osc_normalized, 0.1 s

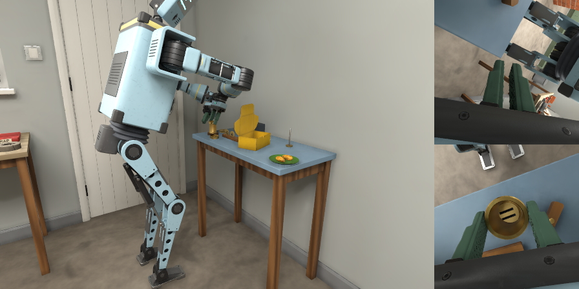R 386 2 849, -38 4 -93, 12 99 -1, 49. L 426 172 822, -70 -37 -61, -53 -29 79, 9. Base. Camera -427 -1267 1140, 53 80 -28, 83 -55 0

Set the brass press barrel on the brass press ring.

[0.016, -0.020, -0.024, 0.000, 0.000, 0.000, 0.29, 0.000, 0.000, 0.000, 0.000, 0.000, 0.000, 0.83, 0.000, 0.000, 0.000]
